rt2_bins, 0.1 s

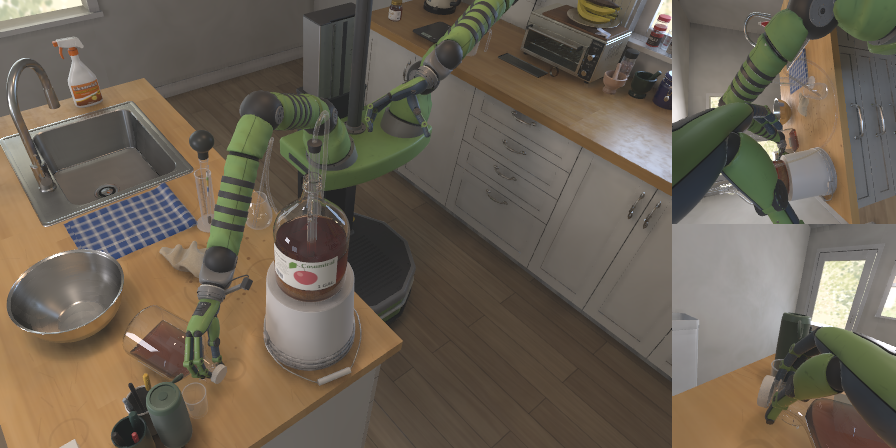R 565 -899 70, 56 -21 -80, 32 -84 44, 34, tips 16 14 147, 22 62 143, 7 64 144. L 379 -199 340, 54 -54 -64, 71 71 0, 118, tips 15 35 137, 23 -120 138, 6 -120 138. Camera 1195 -1095 1125, -55 47 -69, 61 79 5

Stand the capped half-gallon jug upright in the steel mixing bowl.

0 128 128 131 130 125 127 213 128 128 128 128 128 128 128 128 128 128 128 128 128 128 128 0 128 128 128 128 128 128 128 128 128
